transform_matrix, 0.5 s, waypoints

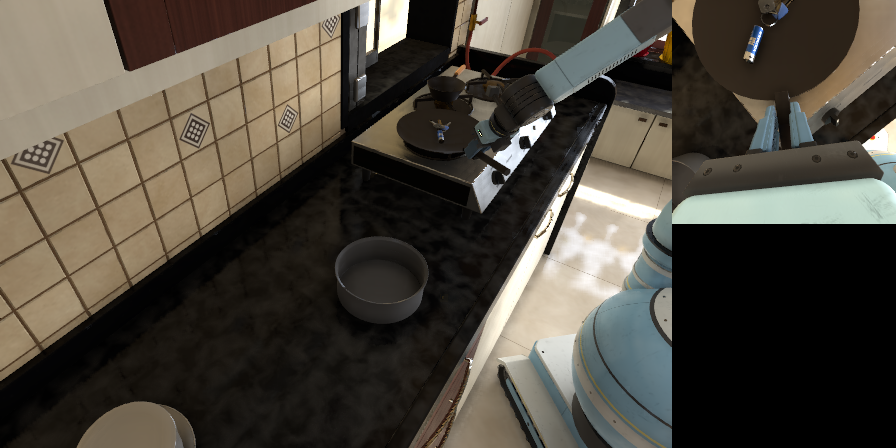R 380 533 201, 52 13 -85, 24 -97 0, 20. Camera -563 1051 825, 75 -13 -65, -17 -99 0
matrix: 0.821 0.240 0.518 0.380 0.201 -0.971 0.131 0.533 0.535 -0.004 -0.845 0.201; gripper: 0.020

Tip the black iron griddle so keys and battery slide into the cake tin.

matrix: 0.631 0.545 0.552 0.403 0.409 -0.838 0.361 0.487 0.659 -0.002 -0.752 0.204; gripper: 0.018
